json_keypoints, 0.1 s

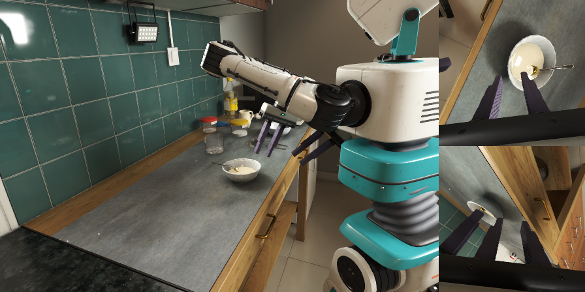R 260 162 86, 18 79 -59, -91 -9 -41, 36. L 349 256 94, 9 40 -91, 11 91 41, 36. Camera -477 681 456, 90 -28 -34, -32 -94 -6
{"right": {"points": [237.8, 67.6, 156.4, 285.0, 164.8, 97.3, 234.5, 159.7, 74.7]}, "left": {"points": [337.9, 208.4, 203.5, 351.9, 281.6, 105.5, 346.0, 231.1, 82.7]}}

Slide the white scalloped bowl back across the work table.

{"right": {"points": [237.8, 67.6, 156.4, 285.0, 164.8, 97.3, 234.6, 159.7, 74.7]}, "left": {"points": [334.8, 209.1, 200.2, 348.3, 282.1, 101.9, 341.9, 231.5, 79.2]}}
